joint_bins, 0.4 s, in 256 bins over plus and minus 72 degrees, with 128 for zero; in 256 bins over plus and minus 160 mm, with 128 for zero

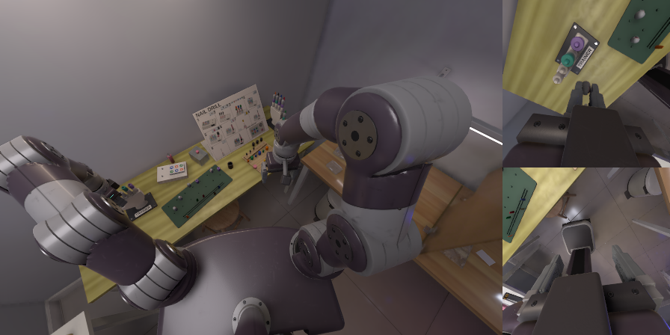R joints -9 -4 22 126 0 36 9, 316 -149 1115, 0 0 -100, 0 -100 0, 94. L joints 44 39 25 84 0 32 -80, 371 488 964, 0 -1 -100, -58 -81 0, 17. Torso joints 814. Base. Camera 11 -8 1676, 54 -8 -84, -14 -99 0

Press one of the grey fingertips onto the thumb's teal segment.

128 128 128 128 128 128 128 255 134 142 117 107 128 147 88 0 128 128 128 128
